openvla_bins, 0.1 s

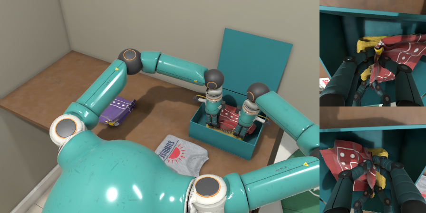R 315 99 1137, -4 61 79, -47 69 -55, 0, tips 0 -9 145, 12 5 147, -12 6 147. L 223 67 1174, 15 69 71, 48 -68 56, 0, tips 0 16 144, 12 -1 145, -12 1 146. Base. Camera 897, 0 -74 -68

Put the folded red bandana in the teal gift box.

128 128 128 125 128 128 0 128 117 132 128 140 131 128 139 131 128 129 128 126 127 129 1 128 137 130 128 116 130 128 114 130 128 128 128
